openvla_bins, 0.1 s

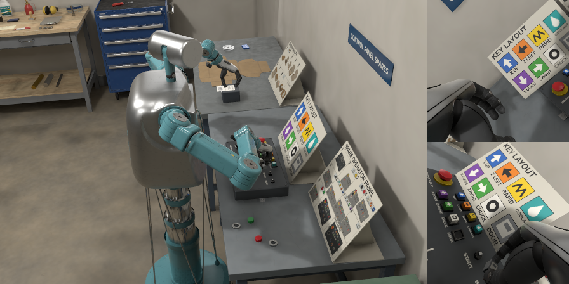R 221 100 2031, 6 85 53, 86 -31 40, 5, tips 15 33 124, 15 62 126, 7 45 63. L 87 -289 2330, 6 85 53, -99 10 -4, 38, tips 15 -20 124, 24 -73 126, 6 -74 125. Base. Camera 1304, -6 -85 -53

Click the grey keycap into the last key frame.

129 126 139 129 137 133 0 128 128 128 128 128 128 128 128 128 128 128 128 128 128 128 102 128 128 128 128 128 128 128 128 128 128 128 128
